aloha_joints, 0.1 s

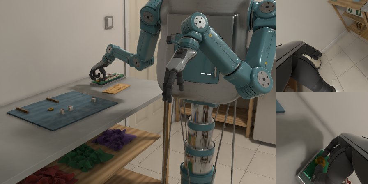R joints -20 17 114 72 34 -66 -33, -163 -714 877, 0 0 -100, 14 -99 0, 13, tips 17 27 107, 18 66 107, 7 43 73. L joints 47 6 -41 113 10 -115 44, 469 56 1106, 0 0 -100, -100 0 0, 96, tips 15 12 123, 21 -106 124, 4 -106 125. Torso joints 416. Base. Camera 1331 414 1406, -83 -47 -31, -49 87 0
[0.823, 0.102, -0.711, 1.980, 0.172, -2.001, 0.776, 1.00, 0.015, 0.012, 0.123, 0.021, -0.106, 0.124, 0.004, -0.106, 0.125, -0.353, 0.304, 1.996, 1.263, 0.597, -1.147, -0.581, 0.13, 0.017, 0.027, 0.107, 0.018, 0.066, 0.107, 0.007, 0.043, 0.073, 0.416, 0.000, 0.000, 0.000]

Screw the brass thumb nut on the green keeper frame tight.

[0.823, 0.102, -0.712, 1.981, 0.172, -2.002, 0.776, 1.00, 0.015, 0.012, 0.123, 0.021, -0.106, 0.124, 0.004, -0.106, 0.125, -0.405, 0.323, 1.990, 1.193, 0.715, -1.166, -0.729, 0.10, 0.018, 0.030, 0.106, 0.018, 0.064, 0.107, 0.007, 0.043, 0.074, 0.416, 0.000, 0.000, 0.000]
